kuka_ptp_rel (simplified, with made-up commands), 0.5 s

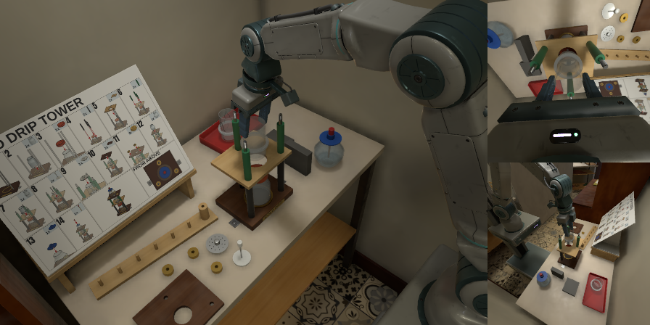R joints -21 22 -27 95 14 56 -12, 597 5 276, 17 2 -98, -4 100 1, 52. Torso joints 434. Camera 88 473 844, 54 -46 -70, -69 -72 -7

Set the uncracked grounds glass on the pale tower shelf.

PTP_REL {A1 0.36, A2 1.20, A3 0.41, A4 0.76, A5 0.44, A6 -1.21, A7 -0.36}
GRIP(48.0)
